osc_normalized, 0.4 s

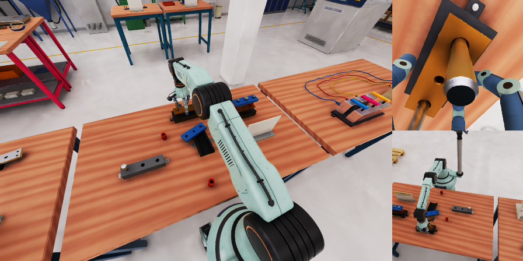R 691 27 69, 0 -5 -100, 100 0 0, 59, tips 0 -68 147, 17 12 147, -19 13 146. Base. Head -20 52. Camera 40 184 658, 58 -21 -78, -35 -94 0

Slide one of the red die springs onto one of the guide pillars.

[-0.004, 0.001, 0.027, 0.000, 0.000, 0.000, -0.69, 0.000, 0.015, 0.003, 0.079, 0.040, 0.005, -0.073, 0.038, 0.005, 0.000, 0.000, 0.000, 0.000, 0.000]
